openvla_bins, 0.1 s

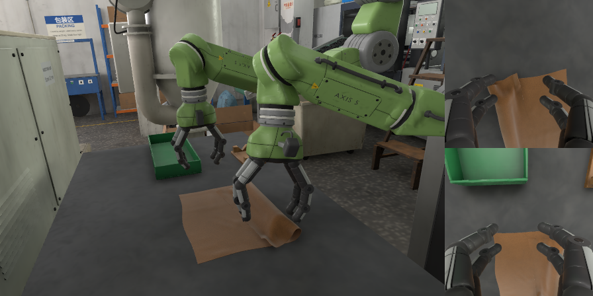R -56 28 776, 6 93 35, 96 -15 24, 60, tips 18 -38 147, 18 38 147, -18 38 147, -18 -38 147. L 83 110 541, -6 99 12, -99 -4 -12, 72, tips 18 45 147, 18 -44 147, -18 -44 146, -18 44 147. Base. Camera 358, -5 -94 -33

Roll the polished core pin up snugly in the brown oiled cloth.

121 127 128 127 129 128 125 128 128 128 128 128 128 128 128 128 128 128 128 127 126 132 118 136 137 161 128 128 128 128 128 128 128 128 128 128 128 128 128 128 128
